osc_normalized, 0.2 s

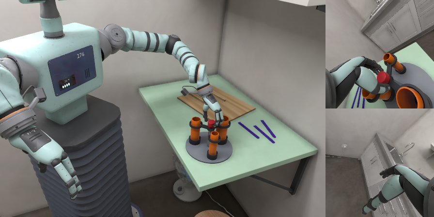R 444 -342 358, 0 0 -100, 100 0 0, 81, tips 13 -10 103, 18 89 104, 3 90 105. L 498 287 132, -1 -1 -100, -98 21 1, 34, tips 12 -16 105, 20 -63 105, 5 -63 106. Base. Camera 790 -504 721, -47 70 -54, 84 55 -1

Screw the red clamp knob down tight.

[0.000, 0.000, 0.000, 0.000, 0.000, 0.000, -1.00, 0.000, 0.000, 0.000, 0.000, 0.000, 0.000, 0.000, 0.000, 0.000, 0.002, -0.003, 0.003, -0.002, 0.005, 0.578, 0.14, 0.000, 0.000, 0.000, 0.000, 0.000, 0.000, 0.000, 0.000, 0.000, 0.000, 0.000, 0.000]
